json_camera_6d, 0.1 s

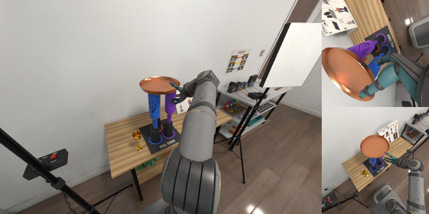R 57 -79 570, -68 -36 63, 10 81 58, 81, tips 13 -9 103, 18 87 105, 3 89 105. Base. Camera 705, 0 -83 -56
{"arm": {"position": [0.057, -0.079, 0.570], "rotation": [0.723, -0.459, 0.515, 0.105, 0.811, 0.576], "gripper": 0.081, "thumb": [0.013, -0.009, 0.103], "index": [0.018, 0.087, 0.105], "middle": [0.003, 0.089, 0.105]}, "base": [0.000, 0.000, 0.000]}

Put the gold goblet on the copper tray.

{"arm": {"position": [0.024, -0.044, 0.547], "rotation": [0.529, -0.683, 0.503, 0.170, 0.667, 0.726], "gripper": 0.081, "thumb": [0.013, -0.010, 0.103], "index": [0.018, 0.089, 0.104], "middle": [0.003, 0.090, 0.105]}, "base": [0.000, 0.000, 0.000]}
